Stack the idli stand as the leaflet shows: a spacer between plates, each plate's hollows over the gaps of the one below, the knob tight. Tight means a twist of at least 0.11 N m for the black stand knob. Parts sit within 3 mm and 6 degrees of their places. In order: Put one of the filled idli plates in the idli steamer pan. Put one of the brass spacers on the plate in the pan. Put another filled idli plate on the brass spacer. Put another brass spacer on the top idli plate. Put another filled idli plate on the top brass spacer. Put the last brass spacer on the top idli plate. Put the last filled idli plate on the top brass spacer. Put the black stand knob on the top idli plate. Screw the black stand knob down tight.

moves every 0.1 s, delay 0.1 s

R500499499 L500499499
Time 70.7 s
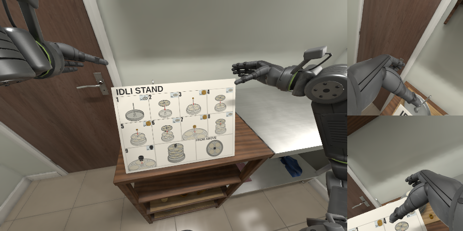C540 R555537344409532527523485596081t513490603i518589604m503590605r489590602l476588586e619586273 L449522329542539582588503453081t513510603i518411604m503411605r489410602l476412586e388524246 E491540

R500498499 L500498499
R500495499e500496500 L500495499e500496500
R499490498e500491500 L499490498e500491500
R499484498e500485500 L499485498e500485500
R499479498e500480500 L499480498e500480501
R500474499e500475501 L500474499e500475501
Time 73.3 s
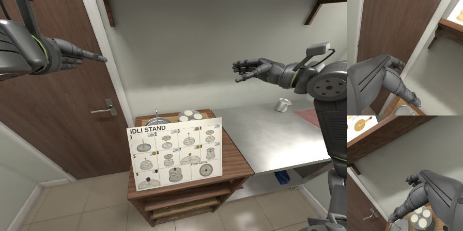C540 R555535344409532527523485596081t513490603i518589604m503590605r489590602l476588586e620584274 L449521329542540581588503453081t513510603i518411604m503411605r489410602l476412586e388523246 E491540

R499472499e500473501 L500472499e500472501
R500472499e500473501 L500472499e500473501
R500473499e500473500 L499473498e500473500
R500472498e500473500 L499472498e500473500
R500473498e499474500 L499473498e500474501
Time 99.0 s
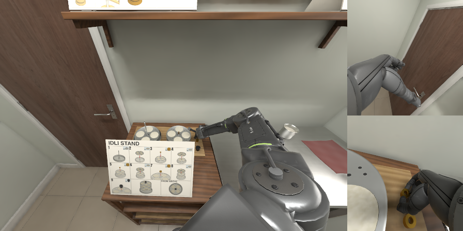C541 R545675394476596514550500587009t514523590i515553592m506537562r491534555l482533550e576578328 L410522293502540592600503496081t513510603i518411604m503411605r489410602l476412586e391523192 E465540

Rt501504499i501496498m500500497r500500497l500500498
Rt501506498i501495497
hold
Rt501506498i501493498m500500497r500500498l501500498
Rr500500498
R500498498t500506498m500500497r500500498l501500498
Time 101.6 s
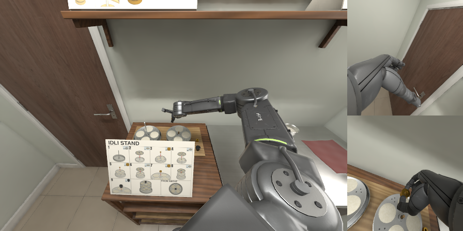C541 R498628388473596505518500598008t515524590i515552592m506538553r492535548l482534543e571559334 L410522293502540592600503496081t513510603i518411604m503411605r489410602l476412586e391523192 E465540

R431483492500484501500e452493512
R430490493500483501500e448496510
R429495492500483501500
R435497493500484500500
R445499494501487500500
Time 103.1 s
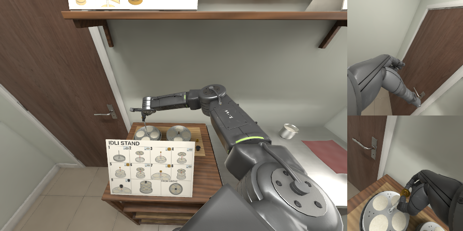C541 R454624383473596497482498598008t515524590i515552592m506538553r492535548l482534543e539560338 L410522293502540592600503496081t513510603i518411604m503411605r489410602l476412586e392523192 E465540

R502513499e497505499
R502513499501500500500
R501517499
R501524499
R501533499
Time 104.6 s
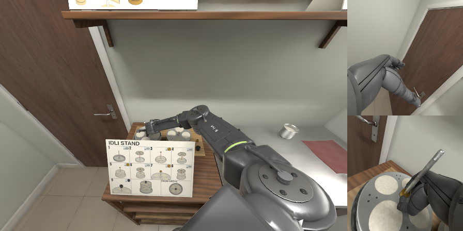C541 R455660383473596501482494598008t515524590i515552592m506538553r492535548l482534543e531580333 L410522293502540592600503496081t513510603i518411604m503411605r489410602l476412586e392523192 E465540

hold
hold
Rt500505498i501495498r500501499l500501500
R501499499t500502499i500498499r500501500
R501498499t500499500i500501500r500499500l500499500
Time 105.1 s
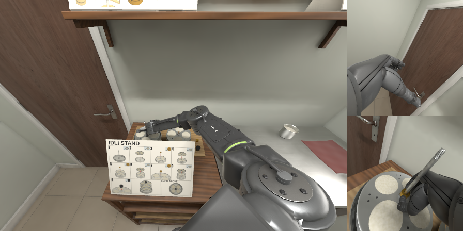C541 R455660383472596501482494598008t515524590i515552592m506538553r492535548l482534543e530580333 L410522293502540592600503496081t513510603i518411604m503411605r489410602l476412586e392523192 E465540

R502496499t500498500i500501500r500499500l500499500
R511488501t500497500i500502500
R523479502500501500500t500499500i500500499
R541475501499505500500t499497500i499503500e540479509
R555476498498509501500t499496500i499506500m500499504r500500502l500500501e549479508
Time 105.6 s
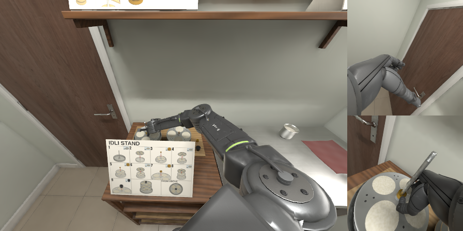C541 R458657384473596502483494598012t515522590i515554592m506538553r492534548l482534543e535578334 L410522293502540592600503496081t513510603i518411604m503411605r489410602l476412586e392523192 E465540

R563477495498514501500t499497500m500498506r500499505l501499504
R567479492497518501500m500498506r500500504
R568480491497520501500m500500505r500500502
R568483490497521501500m500500504r500500502l500500501
R568489491497519501500l500500501
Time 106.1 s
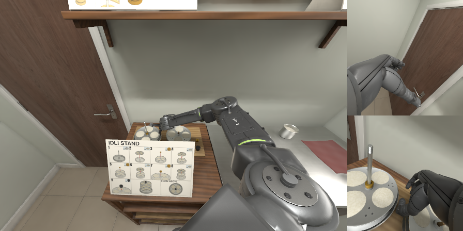C541 R481648383472596504502496600017t514518590i514560592m506536559r492534552l482533547e556571336 L410522293502540592600503496081t513510603i518411604m503411605r489410602l476412586e391523192 E465540

R567495491497516501500r500500502l500500501e547491486
R560500493498512500500r500500502l500500501e540492486
R549503495498509500500l500500502
R532504496
hold
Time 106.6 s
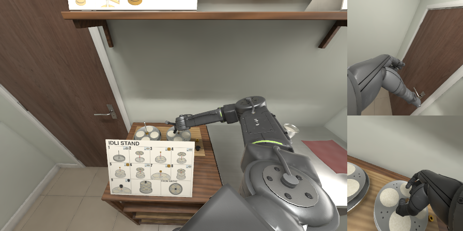C541 R506645381472596508523499597017t514518590i514560592m506536562r492534555l482533549e575567331 L410522293502540592600503496081t513510603i518411604m503411605r489410602l476412586e391523192 E465540

hold
hold
R500499499
hold
R501504500
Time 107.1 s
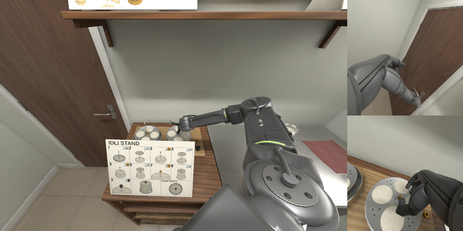C541 R510646381472596507525500597017t514518590i514560592m506536562r492534555l482533550e578567330 L410522293502540592600503496081t513510603i518411604m503411605r489410602l476412586e392523192 E465540

R501514503
R501524505
R502529507
R501528505
R501524503
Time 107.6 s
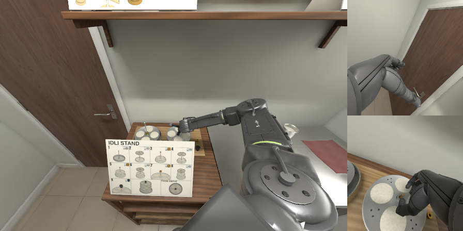C541 R510652382472596507525500597017t514518590i514560592m506536562r492534555l482533550e575570331 L410522293502540592600503496081t513510603i518411604m503411605r489410602l476412586e391523192 E465540

R501520500t501505500i501495500
R501515499
R501510499i501495500
R500505499i500495500
Rt499497500i500495500
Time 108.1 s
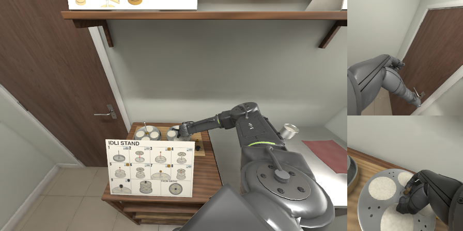C541 R511661383472596507525500597011t514522590i515555592m506536562r492534555l482533550e572574331 L410522293502540592600503496081t513510603i518411604m503411605r489410602l476412586e391523192 E465540

Rt499500500i500498500
Rt500506498i501494497m500500498r500500499l500501499
Rt501513495i502490494m500500497r500500497l501500498
Rt501514495i502488493l501500498
Rt501514495i503485493m500500497l501500498
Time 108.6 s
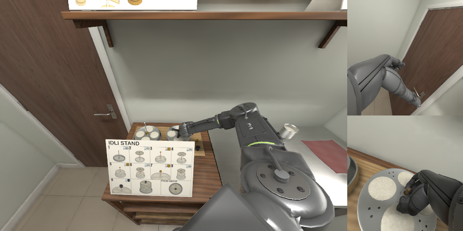C541 R511661384472596507525500597009t514523590i515553591m506536560r492534554l482533549e572574331 L409522294502540592600503496081t513510603i518411604m503411605r489410602l476412586e391523192 E465540

Rm500500497r500500498l500500498
R501502499t501514494r500500498l500500498
R501502499i503485492m500500497r500500498l500500498e496499502
R501501499
R501499499m500500498r500500498l500501498
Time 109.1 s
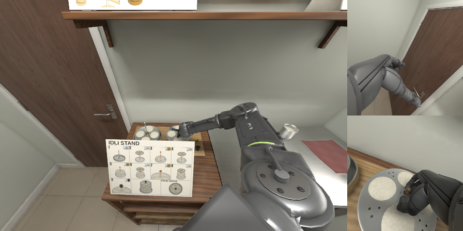C540 R511661384472596507525500597008t514524590i515553592m506536556r492533550l482533546e572574332 L409522294502539592600503496081t513510603i518411604m503411605r489410602l476412586e391523192 E465540

R501495499
R501490499t502514494m500501499r500501498
R500482499t502512495i502487493m500501499l500501499
R500475498t503510495i502489494
R500468498t503512494i501488493m500501499r499501499
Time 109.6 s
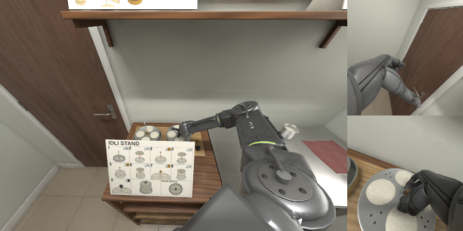C541 R511659383472596507525500597008t513524591i516552592m506537554r492534548l482534543e573572331 L410522293502540592600503496081t513510603i518411604m503411605r489410602l476412586e392523191 E465540

R499464499t503513494i501486492
R495462499500497500500t503512494i501487492r499501499
R490461499500493500500t502514493i503486492r500501499
R481462499500487500500i503486491e502485501
R474463499500482500500r500501500e498484503
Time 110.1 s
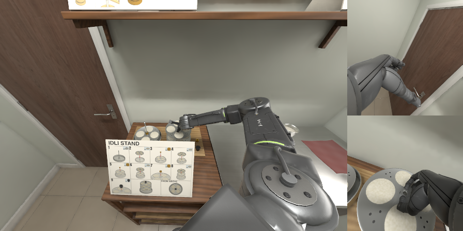C541 R509645383472596507523500597008t514524591i517552592m506538553r491535547l482535543e577567330 L410522293502540592600503496081t513510603i518411604m503411605r489410602l476412586e391523192 E465540

R468464499500478501500e495485504
R466465499500477500500e492487505
R465466500500476500500e489488506
R464468500500476500500e486488507
R459472499500476501500e479487510
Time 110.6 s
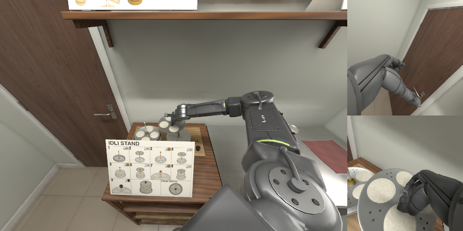C541 R499632383471596499497500600009t514524591i515553592m506538553r492536547l482535543e576561331 L410522293502540592600503496081t513510603i518411604m503411605r489410602l476412586e391523192 E465540

R453476499500477501500
R445482500500478501500
R439488500500478500500
R434493500501479500500
R434496500501480500500
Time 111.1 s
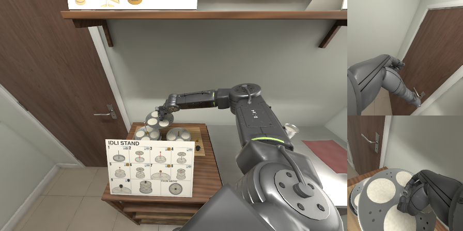C541 R477623383473596488462501592009t514524591i515553592m506538553r492536547l482535543e563557336 L410522293502540592600503496081t513510603i518411604m503411605r489410602l476412586e391523192 E465540

R442497500501483501500
R455498499500486501500
R472498498
hold
hold
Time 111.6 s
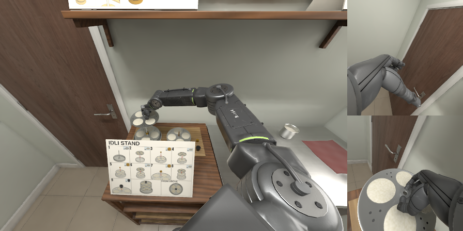C541 R456622382477596482441501581009t514524591i515553592m506538553r492536547l482535543e545559338 L410522293502540592600503496081t513510603i518411604m503411605r489410602l476412586e392523191 E465540

hold
R501499499
hold
R501500499501502500500
R501501499500506500500e496495500
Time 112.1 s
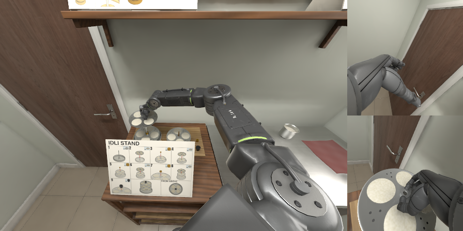C541 R454622382477596482441500581009t514524591i515553592m506538553r492536547l482535543e543560338 L410522293502540592600503496081t513510603i518411604m503411605r489410602l476412586e392523191 E465540

R501503499500509500500
R501503499500511500500
R501504499500509500500
R502503499
R502505499
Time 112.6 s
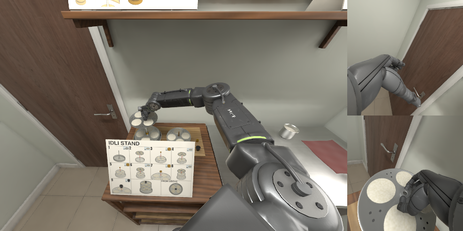C541 R454623383475596485450500587009t514524591i515553592m506538553r492536547l482535543e543558338 L410522293502540592600503496081t513510603i518411604m503411605r489410602l476412586e392523191 E465540

R502507499
R501509499
R501510498
R501515498
R501524498
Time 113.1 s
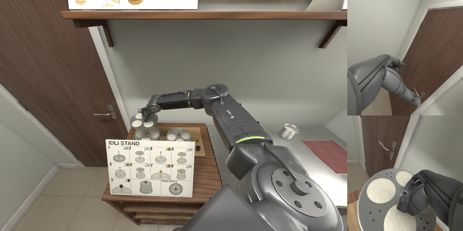C541 R455627383475596485452501588009t514524591i515553592m506538553r492536547l482535543e542560338 L410522293502540592600503496081t513510603i518411604m503411605r489410602l476412586e392523191 E465540

R501535499
R501547499e484524496
R501550499
R501548498t503514493i503486492
R501538498
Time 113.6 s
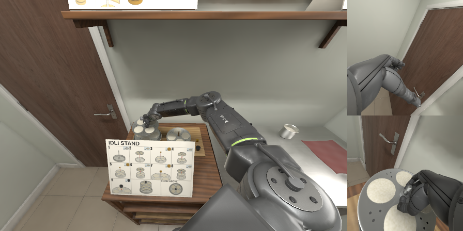C541 R455640383475596485452501587009t514524591i515553592m506538553r492536547l482535543e538568337 L410522293502540592600503496081t513510603i518411604m503411605r489410602l476412586e392523192 E465540

R501527498
R501515498
R501507499i499485491
hold
hold
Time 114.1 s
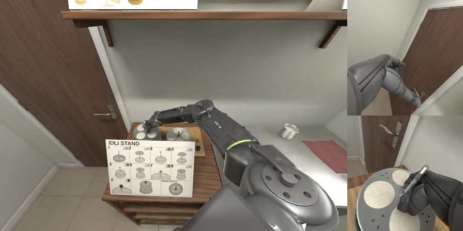C541 R455653383475596485452501587008t514525590i519552592m506538553r492536547l482535543e534575335 L410522293502540592600503496081t513510603i518411604m503411605r489410602l476412586e392523191 E465540

hold
hold
R501500498500507500500t504514493
R500500498500513500500
R500500498500517500500
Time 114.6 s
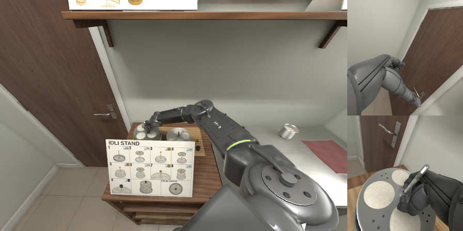C541 R455653383474596486455501589008t514525590i519552592m506538553r492536547l482535543e534575335 L410522293502540592600503496081t513510603i518411604m503411605r489410602l476412586e392523192 E465540

R500500498500518500500
R500500498500513500500
Rt505514494i499485490
hold
hold
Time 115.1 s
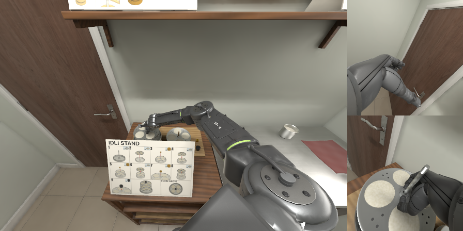C541 R455653383472596491472501596008t515524591i516553592m506538553r492536547l482535543e534576335 L410522293502540592600503496081t513510603i518411604m503411605r489410602l476412586e392523192 E465540

Rt504515493i502486492
R501500498
R501500498500497500500t502512494i502489494
R500500498500491500500t501510495
R500500498500485500500t501509496i500490495e496495501
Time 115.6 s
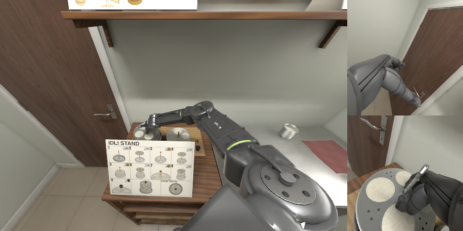C541 R455653383472596490471501596009t518524591i516552592m506538553r492536547l482535543e534576335 L410522293502540592600503496081t513510603i518411604m503411605r489410602l476412586e392523192 E465540

R500500498500481500500t501508496i500492496
R500499499501483500500t500507497
R500499499501489500500i501493497
hold
Rt500506497
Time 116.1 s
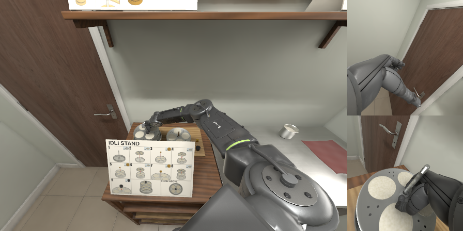C541 R455654383475596485451501587009t518524590i515553591m506538553r492536547l482535543e533574335 L410522293502540592600503496081t513510603i518411604m503411605r489410602l476412586e392523192 E465540

hold
Ri501494498
R501499498500499500500t499506498
R501500498500494500500
R501500499500490500500
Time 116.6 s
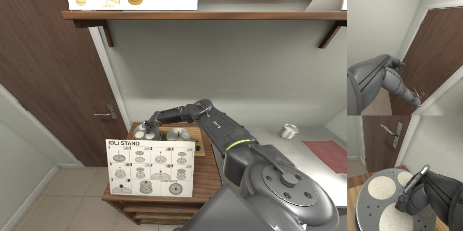C541 R455654383475596485450500587009t517524591i515553592m506538553r492536547l482535543e533574335 L410522293502540592600503496081t513510603i518411604m503411605r489410602l476412586e392523192 E465540

R501500499500490500500
hold
hold
hold
hold
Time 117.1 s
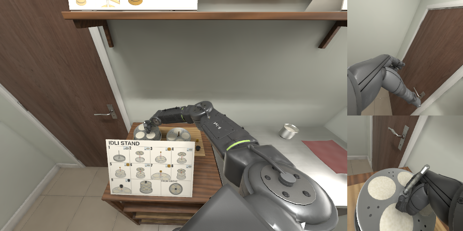C541 R455654383477596483442501581009t517524591i515553591m506538553r492536547l482535543e533576335 L410522293502540592600503496081t513510603i518411604m503411605r489410602l476412586e392523192 E465540

hold
R501499498t499503499i500497499
Rt501500500i500499500
R501498498t500499500i500501500
R502496500t500498500i500502500
R509488504t500497500i500502500
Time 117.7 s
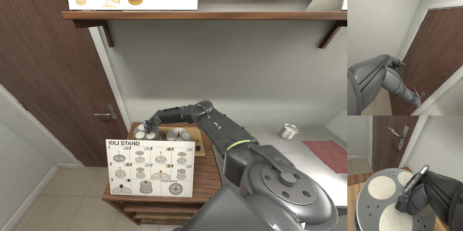C541 R455653383477596483442501581011t517523591i515554592m506538553r492536547l482535543e534576335 L410522293502540592600503496081t513510603i518411604m503411605r489410602l476412586e392523192 E465540

R519479509500501500500t500500499i500499500
R535478509500505500500t499495500i499505500m500500501r500500501l500500501e530478506
R549483505500511500500t498497500m500499504r500498503l500500502e540475506
R558490497499517500500t497498500m500498506r500498505l500499502
R561495490499521500500i500502500m500499506r500499503l501498504
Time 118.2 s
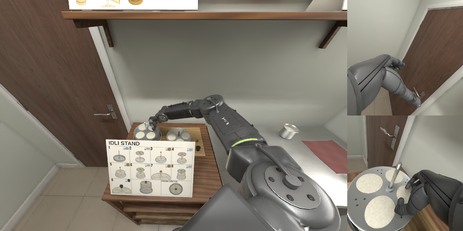C541 R466647387476596485448500585018t516518591i514559592m506537555r492535549l482535544e542570337 L410522293502540592600503496081t513510603i518411604m503411605r489410602l476412586e392523191 E465540

R562497486500523500500m500500505r500500502l500499503
R562497484500524500500r500500502l500500503
R561497485501524500500m499500502l500500502
R561497485501524500500r500500502
R561498485500524499500m500500501r500500502
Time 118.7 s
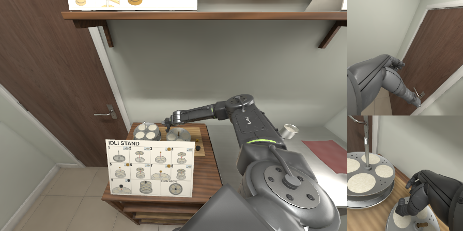C541 R491646382472596493478501598017t514518591i514560592m505536562r492534553l482533549e566567334 L410522293502540592600503496081t513510603i518411604m503411605r489410602l476412586e391523192 E465540

R561499485500524499500l500500501
R560503486500524499500
R560508487500523500500r500500501
R560515488500520500500
R561521489500517500500l501500500
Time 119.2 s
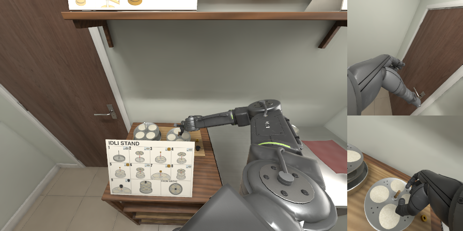C541 R516647378472596503511500599017t514518591i514560592m505537562r492534555l482533550e584567327 L410522293502540592600503496081t513510603i518411604m503411605r489410602l476412586e391523192 E465540

R561528490500515499500
R558531491500514499500
R550529492500511499500
R539524494500509499500e505500496
R524515495
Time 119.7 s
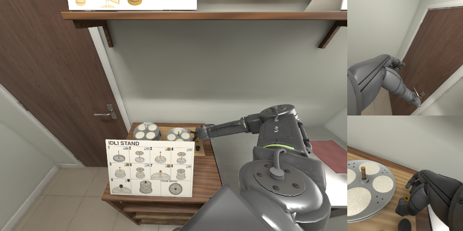C541 R539659376474596508530500595017t514518591i514560592m505537562r492534555l482533550e593568320 L409522294502540592600503496081t513510603i518411604m503411605r489410602l476412586e391523192 E465540

R512507497
hold
hold
hold
R502508505
R504517511
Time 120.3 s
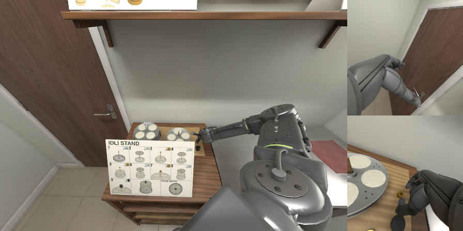C541 R543662375474596509534500594017t514518591i514560592m505537562r492534555l482533550e593568320 L409522294502540592600503496081t513510603i518411604m503411605r489410602l476412586e391523192 E465540

R505524515
R505525514
R504523510
R502520505t500503500i500497500
R501516501t500505500i500495500
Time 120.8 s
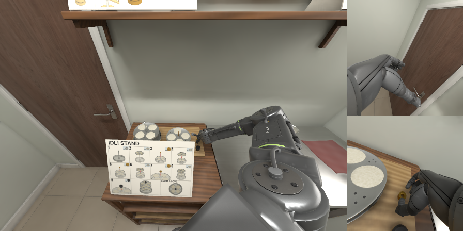C541 R545669380474596509533500594017t514518591i514560592m505537562r492534555l482533550e588573323 L409522294502540592600503496081t513510603i518411604m503411605r489410602l476412586e391523192 E465540

R500512499i500495500
R500507499t500503500i501495500
Rt500502500i501495500
Rt500502500i501495500
Rt500499499i500499499
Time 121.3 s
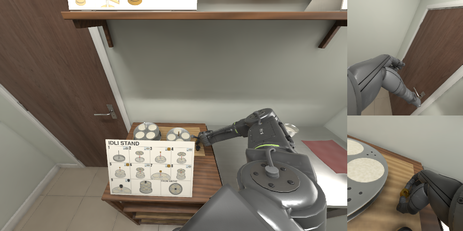C541 R545675381474596509534500594009t514523591i515553592m505537562r492534555l482533550e585576324 L410522293502540592600503496081t513510603i518411604m503411605r489410602l476412586e391523192 E465540

Rt500502499i500497498m500500499r500500499l500500499
Rt501505498i501495497m500500497r500500497l500500498
Rt501506498
Rt501507497i501493497m500500497r500500498l501500498
Rm500500497r500500498l501500498
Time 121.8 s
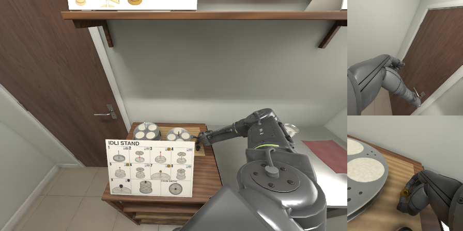C541 R545675381475596509534500594008t515524590i515552591m505537560r492534553l482533548e585576324 L410522294502540592600503496081t513510603i518411604m503411605r489410602l476412586e391523192 E465540

Rt500506498r500500498
Rm500500497r500500498l500500498
R500497498
R500494498m500500498r500500498l500500498
R500490499m500500498r500500498
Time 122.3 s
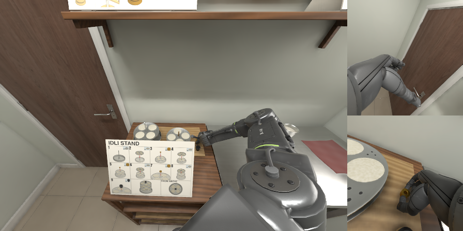C541 R545675381475596509534500594008t515524590i515552592m506537556r492534550l482533545e585576324 L410522294502540592600503496081t513510603i518411604m503411605r489410602l476412586e391523192 E465540

R500485499
R500480499
R496473499m500501499r500501499l500501499
R488466499500499500500
R475460500500497501500
